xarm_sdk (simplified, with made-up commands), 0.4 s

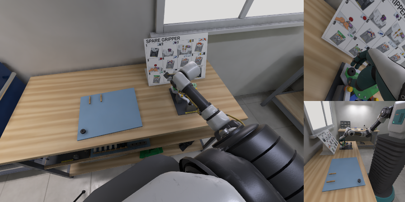R 465 -464 893, -1 -1 -100, 91 -40 -1, 32, tips 15 23 124, 24 70 125, 6 70 125, -10 40 64, -22 39 58. Base. Head -31 53. Camera 59 -44 1494, 51 -31 -80, -52 -85 0
arm.set_servo_cartesian([464.8, -464.3, 892.9, -179.5, 0.8, 66.2])
arm.set_gripper_position(281)
arm.move_thumb(14.8, 23.4, 124.2)
arm.move_index(23.5, 70.2, 125.1)
arm.move_middle(5.6, 70.0, 124.7)
arm.move_ring(-9.9, 40.2, 64.2)
arm.move_little(-21.6, 39.0, 57.7)
base.move(0.0, 0.0, 0.0)
head.move(-31.4, 52.8)

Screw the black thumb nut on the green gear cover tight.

arm.set_servo_cartesian([465.7, -464.5, 894.1, -180.0, -0.2, 108.3])
arm.set_gripper_position(280)
arm.move_thumb(14.6, 23.5, 124.2)
arm.move_middle(5.7, 69.4, 124.3)
arm.move_ring(-9.9, 40.2, 65.6)
arm.move_little(-21.5, 39.0, 58.9)
head.move(-31.3, 52.8)
